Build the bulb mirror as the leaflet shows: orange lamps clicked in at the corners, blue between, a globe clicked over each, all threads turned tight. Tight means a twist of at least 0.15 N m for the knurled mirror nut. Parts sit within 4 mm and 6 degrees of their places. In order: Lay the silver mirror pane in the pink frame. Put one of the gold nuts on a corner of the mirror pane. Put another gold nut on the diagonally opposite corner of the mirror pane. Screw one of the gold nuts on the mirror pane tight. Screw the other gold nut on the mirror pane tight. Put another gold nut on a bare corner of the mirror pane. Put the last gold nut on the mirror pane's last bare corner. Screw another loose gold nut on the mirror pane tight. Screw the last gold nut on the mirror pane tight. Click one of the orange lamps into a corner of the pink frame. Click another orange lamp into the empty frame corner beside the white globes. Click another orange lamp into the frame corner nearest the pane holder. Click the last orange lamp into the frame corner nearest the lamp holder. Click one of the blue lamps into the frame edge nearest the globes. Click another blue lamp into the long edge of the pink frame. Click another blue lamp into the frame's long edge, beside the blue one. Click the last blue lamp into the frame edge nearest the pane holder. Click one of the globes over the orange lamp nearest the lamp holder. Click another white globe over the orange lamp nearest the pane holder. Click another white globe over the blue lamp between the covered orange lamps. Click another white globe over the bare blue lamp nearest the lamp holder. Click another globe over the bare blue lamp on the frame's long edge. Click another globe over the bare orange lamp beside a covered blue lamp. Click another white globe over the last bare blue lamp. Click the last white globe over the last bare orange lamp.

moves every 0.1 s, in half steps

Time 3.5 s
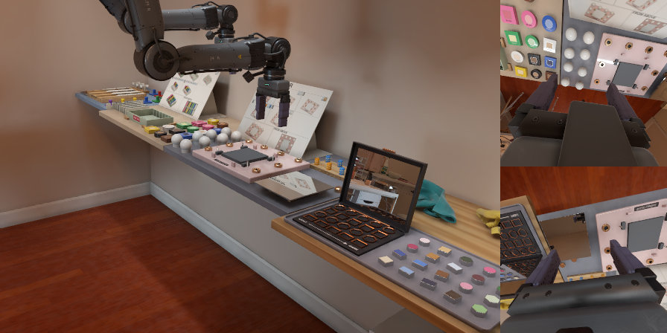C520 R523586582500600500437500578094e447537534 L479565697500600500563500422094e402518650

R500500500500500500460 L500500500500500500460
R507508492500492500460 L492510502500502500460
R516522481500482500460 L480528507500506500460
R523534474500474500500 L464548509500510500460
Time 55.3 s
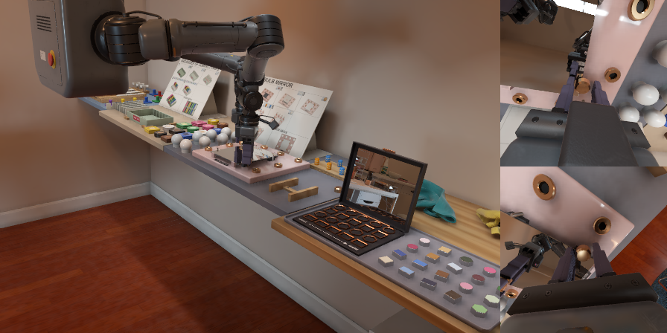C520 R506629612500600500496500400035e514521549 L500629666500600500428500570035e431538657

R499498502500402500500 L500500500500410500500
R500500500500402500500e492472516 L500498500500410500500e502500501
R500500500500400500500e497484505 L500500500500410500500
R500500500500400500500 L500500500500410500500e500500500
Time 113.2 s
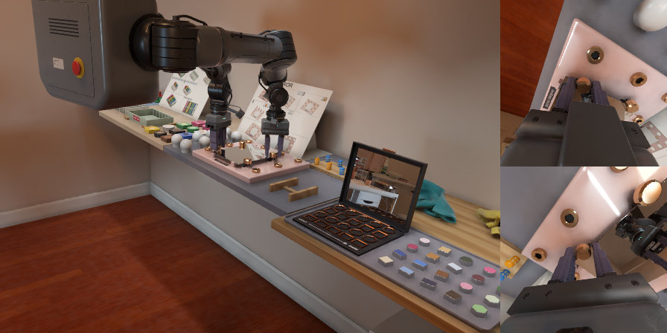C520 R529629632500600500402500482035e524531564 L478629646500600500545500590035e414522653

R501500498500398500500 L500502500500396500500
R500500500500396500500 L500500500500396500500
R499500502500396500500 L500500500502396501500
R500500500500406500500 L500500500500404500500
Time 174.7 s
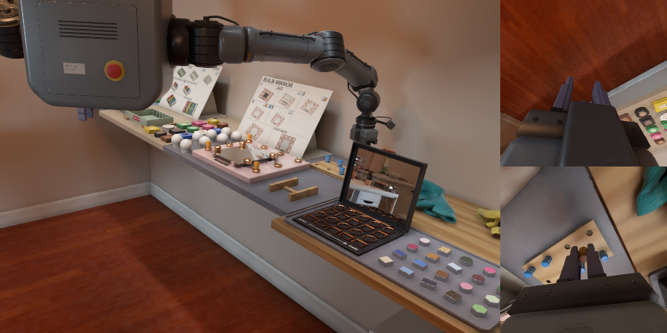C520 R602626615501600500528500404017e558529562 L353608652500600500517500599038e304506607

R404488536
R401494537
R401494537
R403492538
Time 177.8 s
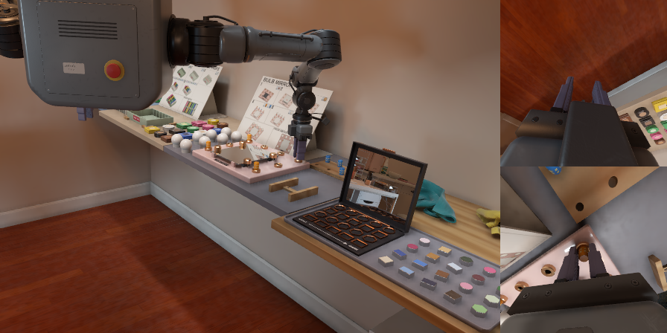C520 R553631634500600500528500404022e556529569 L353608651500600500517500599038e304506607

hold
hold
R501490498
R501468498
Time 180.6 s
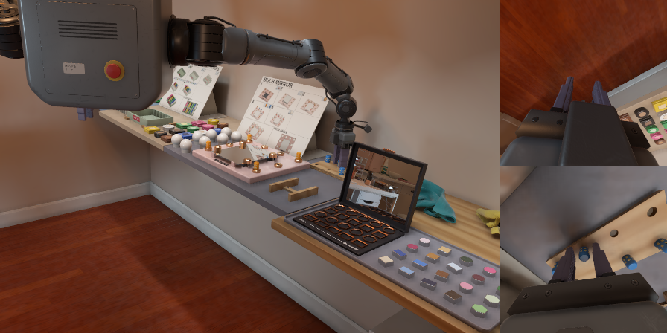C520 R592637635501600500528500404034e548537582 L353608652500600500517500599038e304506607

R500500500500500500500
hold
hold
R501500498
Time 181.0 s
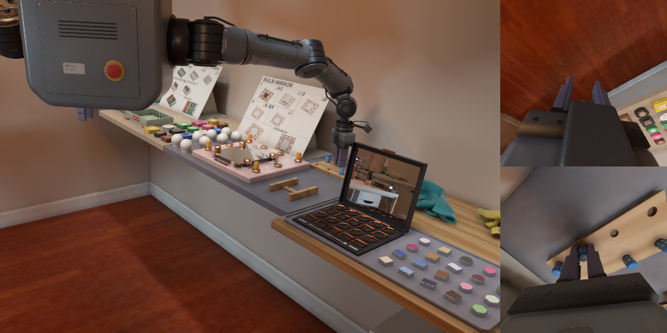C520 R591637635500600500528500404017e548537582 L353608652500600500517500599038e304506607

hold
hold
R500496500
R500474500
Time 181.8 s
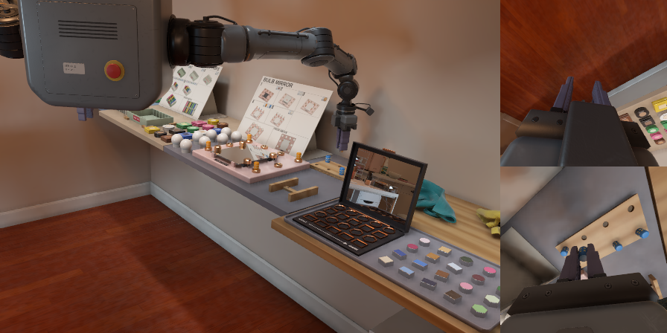C520 R590618636501600501528500404017e552528577 L353608652500600500517500599038e304506607

R444438520
R420468524e504478489
R407492531e500486500
R401500534e493492512
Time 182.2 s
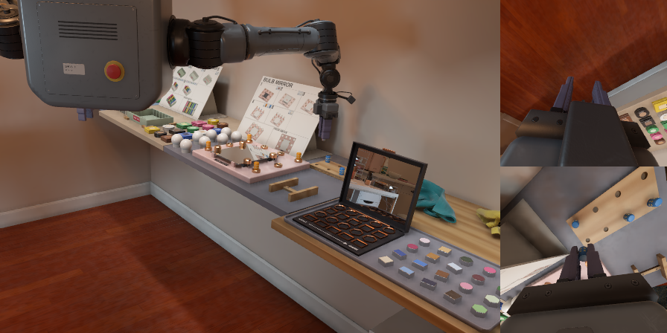C520 R572612642501600500528500404017e553523574 L353608651500600500517500599038e304507607

R401500534
R402500535
R402502535
R401502534e476490537
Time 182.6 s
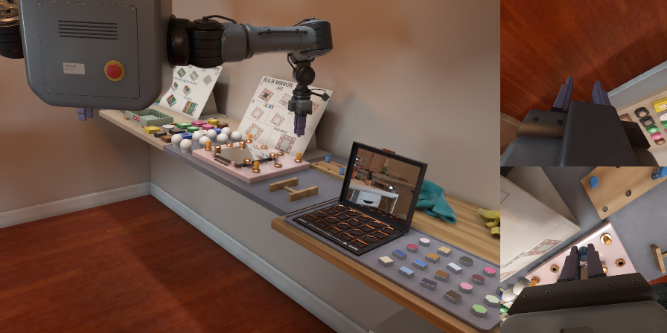C520 R550612650501600500528500404017e550522579 L353608652500600500517500599038e304506607

R401500534e475486538
R401498534e471490541
R402500532e467494543
R402502532e464498544
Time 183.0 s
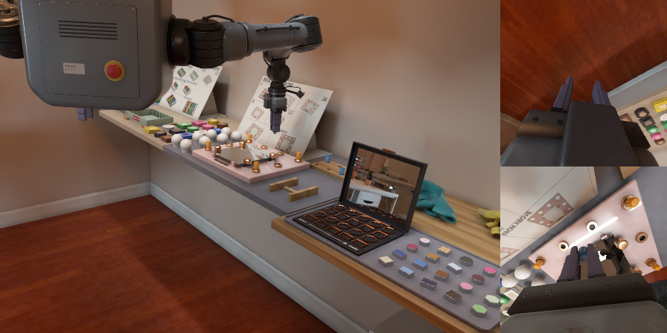C520 R528612658501600500528500404017e544520589 L353608652500600500517500599038e304506607

R402500535e458492547
R401500534e449486551
R401500534e444490551
R403502533
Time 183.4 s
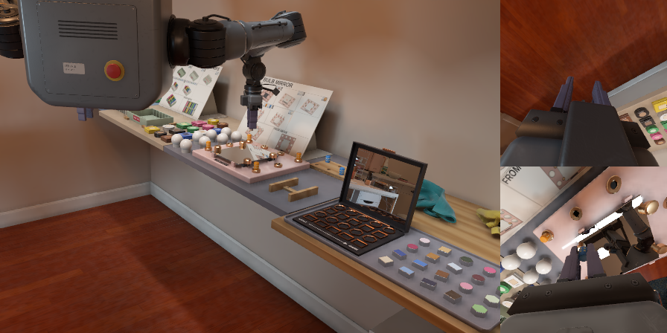C520 R506612665501600500528500404017e533518600 L353608652500600500517500599038e304506607

R405506534
R414528530
R427550524
R455556513
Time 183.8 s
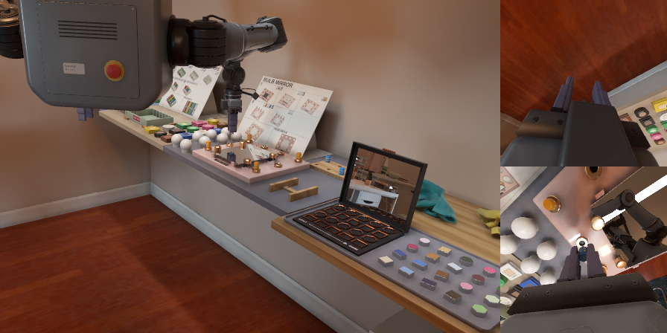C520 R489618671500600500528500404017e519523610 L353608652500600500517500599038e304506607

R483550506
R498530503
hold
R502500501
hold
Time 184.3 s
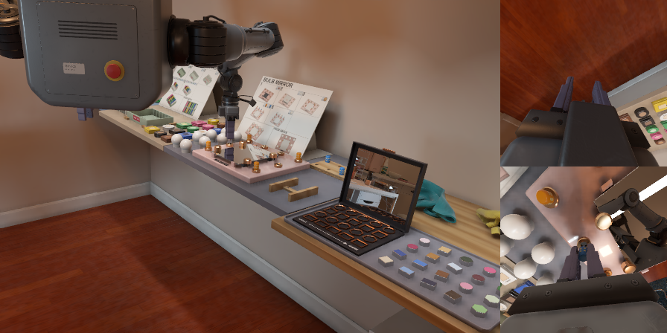C520 R487625672500600500528500404017e516527612 L353608652500600500517500599038e304506607

hold
hold
R501518498
R501534498
R501538498
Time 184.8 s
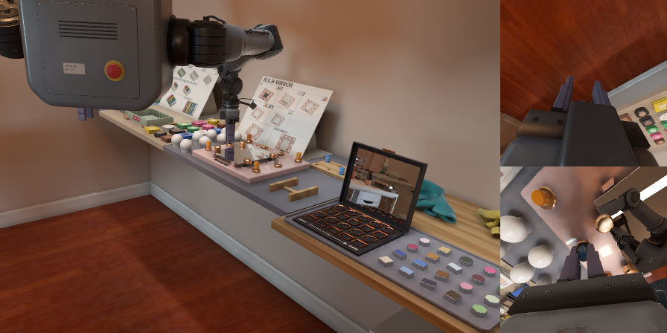C520 R487629672500600500528500404017e516529612 L353608652500600500517500599038e304506607

R500532500
R500524500
R501520498
R501510498
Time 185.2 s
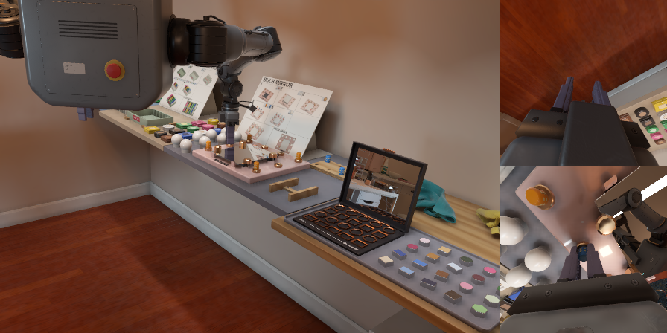C520 R487631672500600500528500404017e515530612 L353608652500600500517500599038e304506607

R501498498e502492501
R500494500
hold
hold
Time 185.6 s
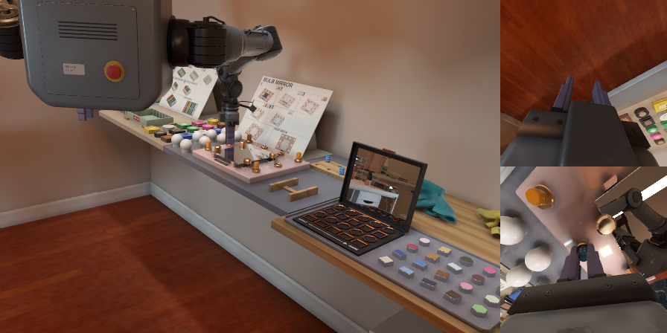C520 R487631672500600500528500404017e515529612 L353608652500600500517500599038e304507607

hold
R500494500500500500513
hold
hold
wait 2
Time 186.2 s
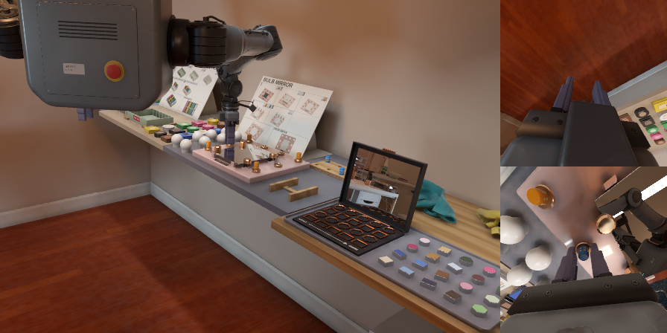C520 R487630672500600500528500404030e515529612 L353608652500600500517500599038e304506607

hold
R501498498500500500504
R500478500
R500450500500502500500
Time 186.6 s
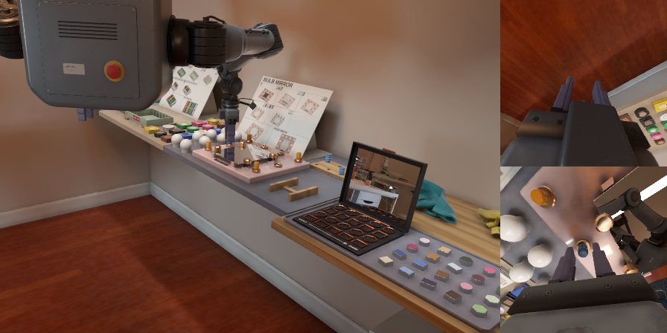C520 R487627672500600500528500404034e516528612 L353608651500600500517500599038e304507607

R502424501500508500500
R502408501500514500500e512448491
R500400500500518500500e505434491
R504402498498518499500e503428488
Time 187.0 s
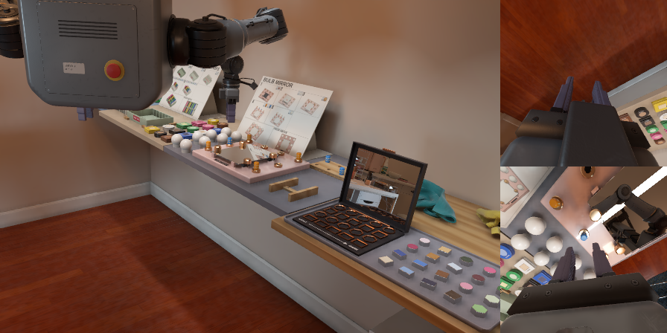C520 R487606672500600501517501401034e519516609 L353608652500600500517500599038e304506607

R526416492497518501500e511436481
R552436487499518502500e531458472
R577466481500516500500e547480465
R592490476498516499500
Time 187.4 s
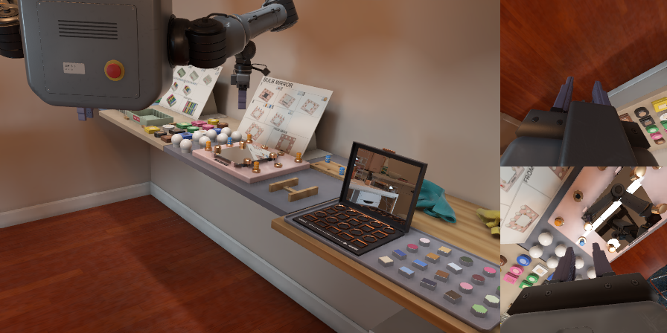C520 R501594668500600500504500400034e525506603 L353608652500600500517500599038e304506607

R597500474500518500500
R597500474500518500500
R599500475500518500500
R599500475500518500500
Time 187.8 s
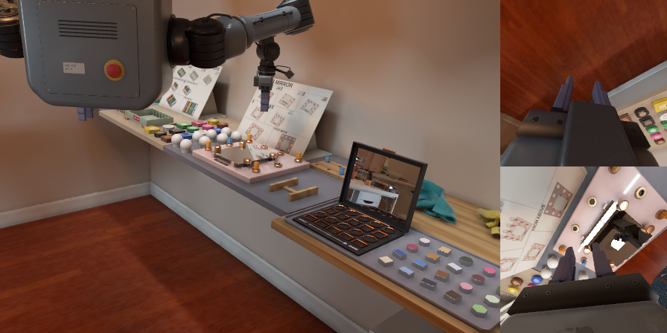C520 R523594662500600500490500401034e537508594 L353608652500600500517500599038e304506607

R599500475498518499500
R599500475500518500500e528502468
R599500475500518500500e526502469
R599500475501518498500e523502469
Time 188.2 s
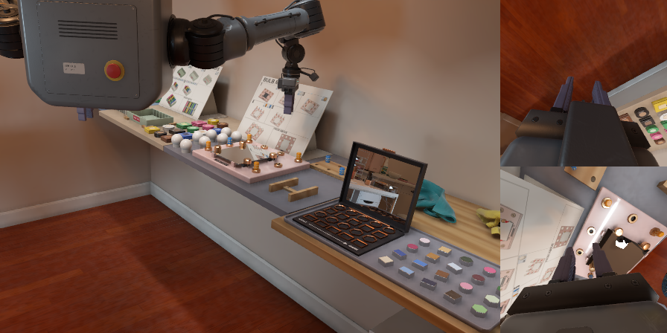C520 R545594657500600500476500403034e544509586 L353608652500600500517500599038e304506607

R597500474501518498500
R597500474500518500500
R599500475498518499500
R599504475498518499500
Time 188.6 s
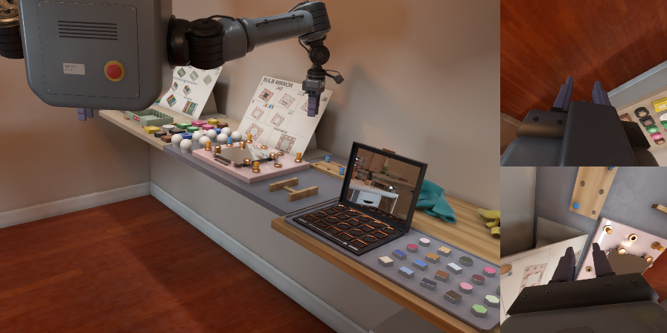C520 R567594651500600500462500407034e547510582 L353608652500600500517500599038e304507607

R591522477500518500500
R580544480501518498500
R552570487501518498500
R526590495501516498500
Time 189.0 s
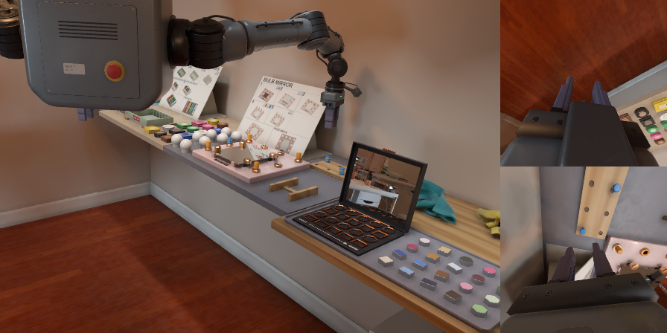C520 R582606647500600500450500414034e547517583 L353608652500600500517500599038e304507607

R510600499500516500500
R503598499500518500500
R500580500501514498500
R499556502501510498500
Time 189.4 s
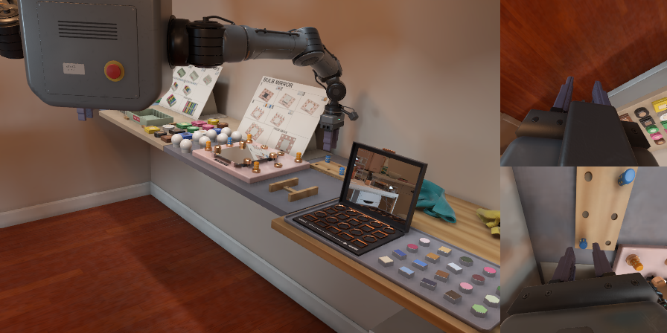C520 R582626646500600500440500420034e545529587 L353608651500600500517500599038e304507607

R499528502
R499508502
hold
hold
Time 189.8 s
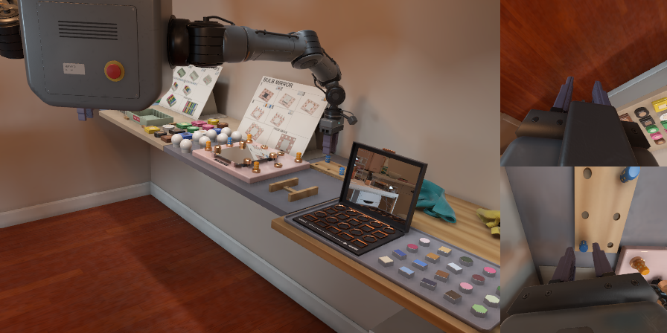C520 R582628646500600500439500421034e545531588 L353608652500600500517500599038e304507607

R499520502
R498540503
R496540502
R500530500
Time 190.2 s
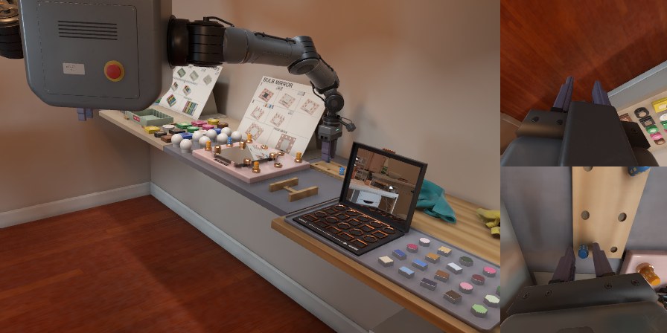C520 R582635647500600500439500421034e542535590 L353608652500600500517500599038e304507607

R502516501
hold
hold
R501498498500502500466
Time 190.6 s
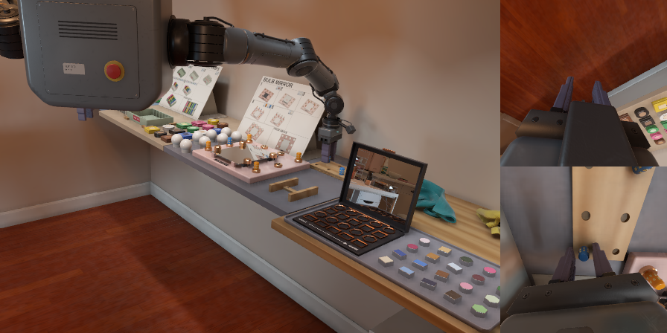C520 R582637647500600500439500421034e542537590 L353608652500600500517500599038e304507607

hold
hold
hold
hold
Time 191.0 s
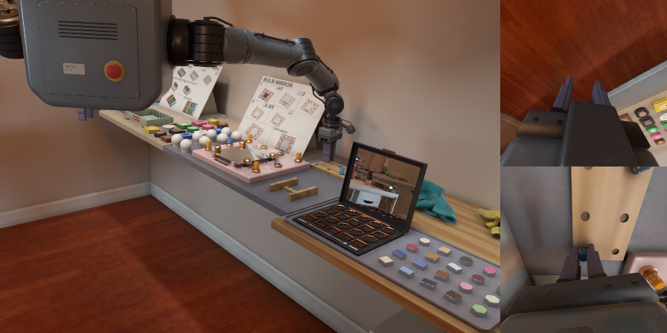C520 R582636647500600500439500421017e542537590 L353608652500600500517500599038e304507607

hold
R500496500
R500476500500498500500
R500450500
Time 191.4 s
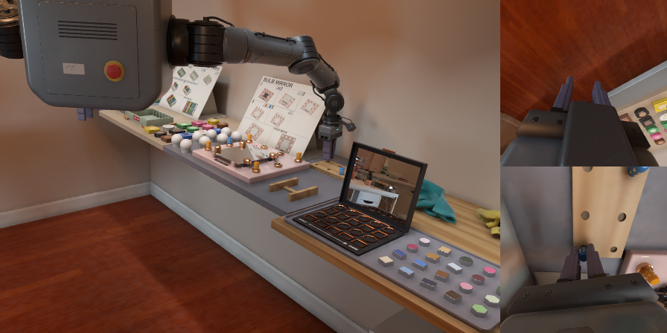C520 R582633647500600500439500421017e543535589 L353608652500600500517500599038e304507607

R502422501500496500500
R500402500499494502500
R500396500499492502500
R497398501500492500500
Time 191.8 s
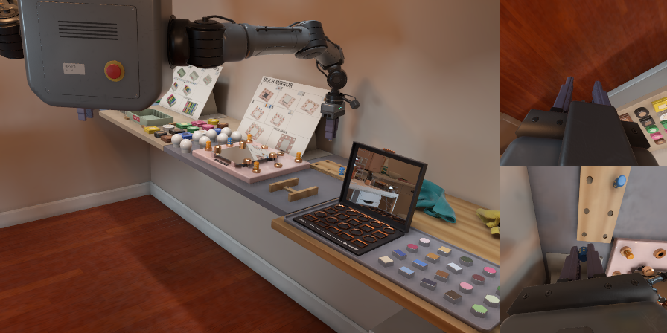C520 R582611647500600501443501418017e547524585 L353608652500600500517500599038e304507607

R489402503500492500500
R477412507499492502500
R447442519497494501500
R418474532498494499500
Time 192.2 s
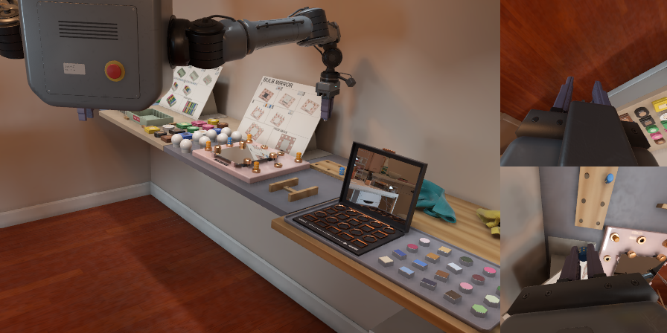C520 R576595649500600500447500415017e547515583 L353608652500600500517500599038e304507607

R404492536500492500500e489478510
R404498536499492502500e485480514
R403500538499492502500e479488523
R400502538500492500500
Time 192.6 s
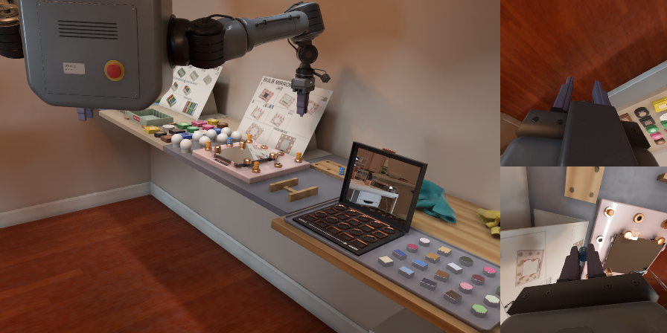C520 R552594659500600500453500412017e544511587 L353608652500600500517500599038e304506607

R401500537502492501500e473488530
R404502536501494503500e466484533
R406510537500494500500
R409524534500492500500
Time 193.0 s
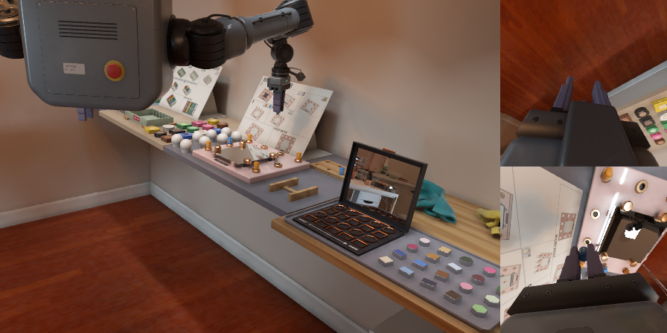C520 R530596667500600500458500409017e536509595 L353608652500600500517500599038e304506607

R429552525500492500500
R457580517500492500500
R480596509502492501500
R493598503502492501500
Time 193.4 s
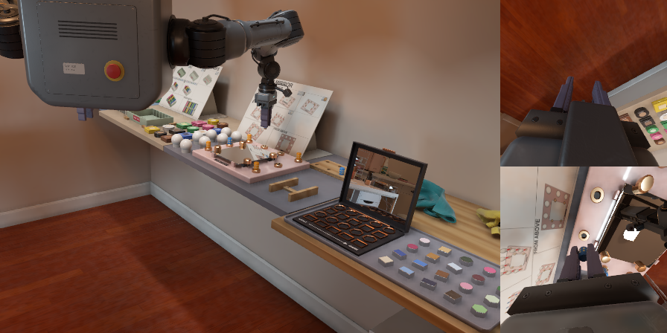C520 R522614671500600500464500407017e531517602 L353608652500600500517500599038e304506607

R500582500500494500500
R503558499500496500500
R502530501
hold
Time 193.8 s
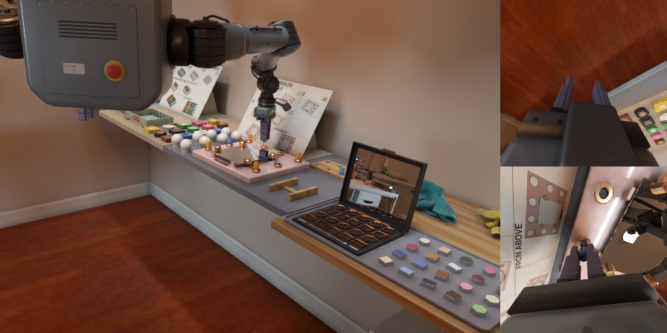C520 R522625670500600500466500406017e529525604 L353608652500600500517500599038e304506607

hold
hold
R499512497
R499526497
R499530497
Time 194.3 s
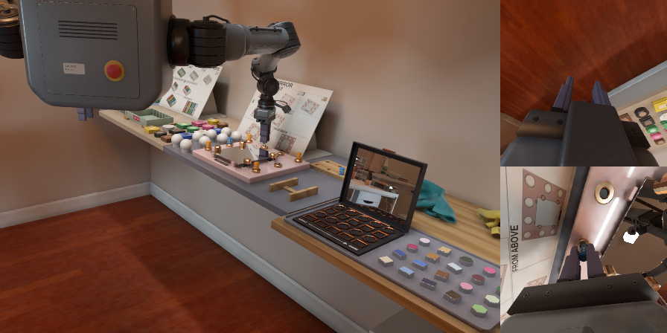C520 R522628670500600500466500406017e529526604 L353608652500600500517500599038e304506607

R500526500
R500524500
R500524500
R498524499
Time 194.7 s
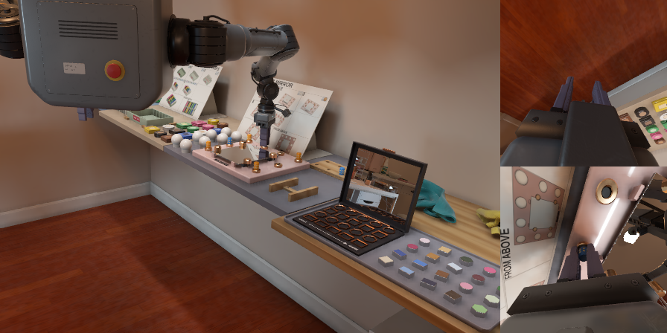C520 R522631670500600499466499406017e528528604 L353608652500600500517500599038e304506607

R498522499503500499500
R498510499
R498498499
R498496499
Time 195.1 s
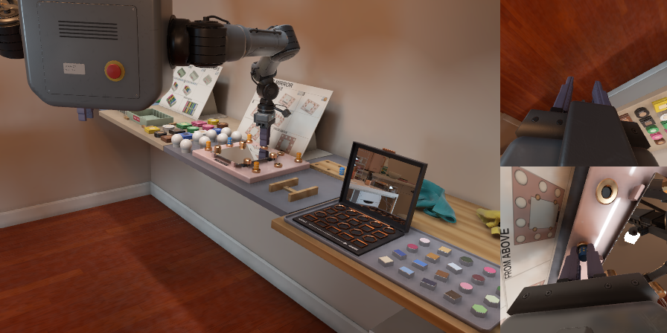C520 R522631670500600500466500406017e528528604 L353608652500600500517500599038e304507607

hold
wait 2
R498496499500500500513
hold
hold
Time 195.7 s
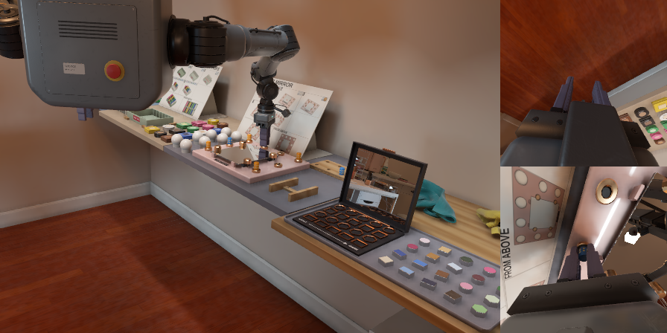C520 R522631670500600500466500406017e528528604 L353608652500600500517500599038e304506607

hold
hold
R502498501
R502496501
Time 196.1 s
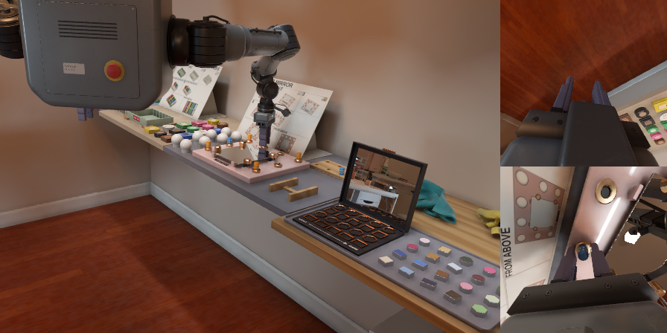C520 R522630670500600500466500406030e529528604 L353608652500600500517500599038e304506607

R501478498
R509460493500500500504
R530456476
R553462457e550470455
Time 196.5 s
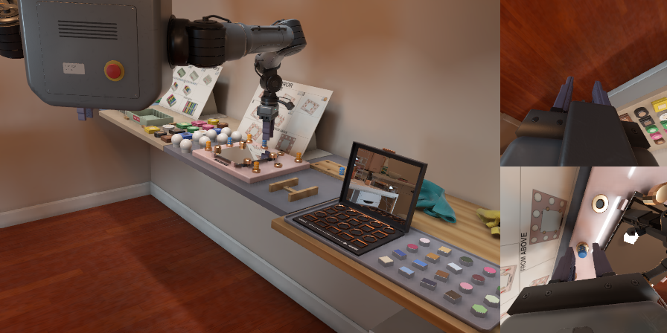C520 R526622666500600500466501406034e533524600 L353608652500600500517500599038e304506607

R568480445e555476447
R574494439
R575500437
R575502437
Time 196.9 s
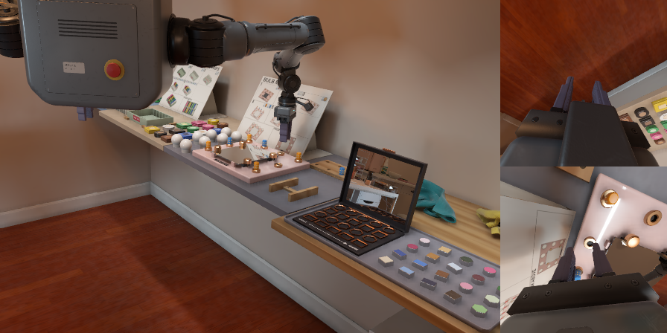C520 R543620653500600500466500406034e545521587 L353608652500600500517500599038e304506607

R576500438
R576500438
R576500438
R576500438
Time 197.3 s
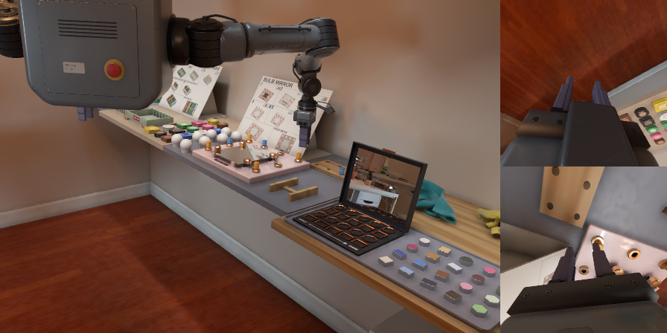C520 R557620640500600500466500406034e554521573 L353608652500600500517500599038e304506607

R576502438
R577502437
R575500437
R574502439
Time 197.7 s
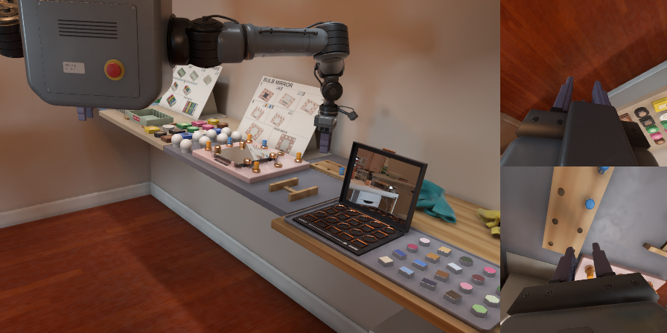C520 R577621624500600500466500406034e559523560 L353608652500600500517500599038e304506607

R575510440
R568520445
R546532462
R523536481
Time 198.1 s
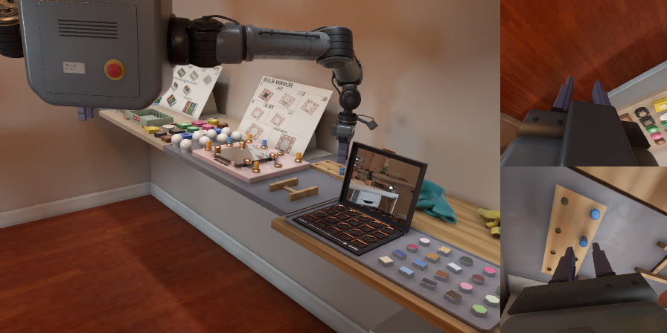C520 R589626614500600500466500406034e561526553 L353608651500600500517500599038e304506607

R509524493
R503508499500500500500
hold
hold
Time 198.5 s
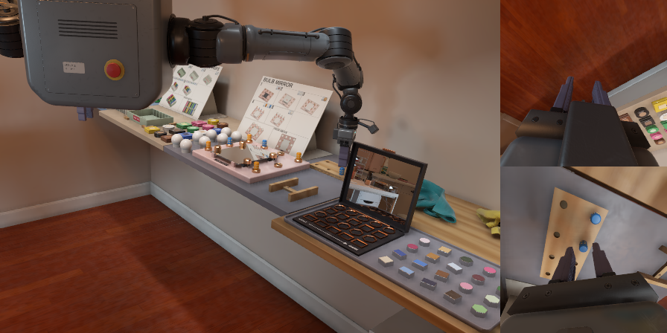C520 R590628614500600500466500406034e560527554 L353608652500600500517500599038e304506607

R497520501
R496540502e498516515
R498542503e495522513
R499530502
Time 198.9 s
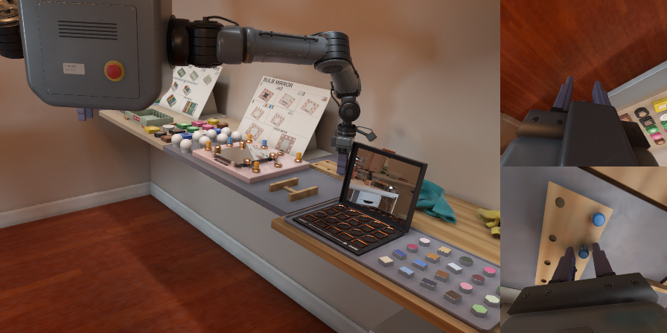C520 R589636614500600500466500406034e560530556 L353608652500600500517500599038e304507607

R500514500
hold
hold
R500500500500500500466
hold
